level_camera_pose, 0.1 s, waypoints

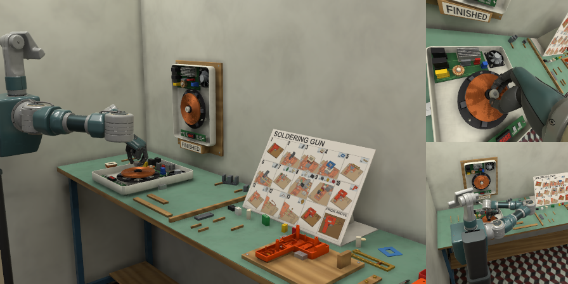R -325 518 1928, -10 98 15, 99 11 -11, 18, tips 15 29 124, 25 62 126, 5 62 125, -10 43 56, -22 42 51. Base. Camera 605, 0 22 98, 100 1 0
R419629732490598515599511489018t500500500i500500500m500500500r500500500l500500500 B500500500

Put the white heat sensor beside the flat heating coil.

R418631732490598515599512489004t502514496i498492498m500495498r500499501l501499501
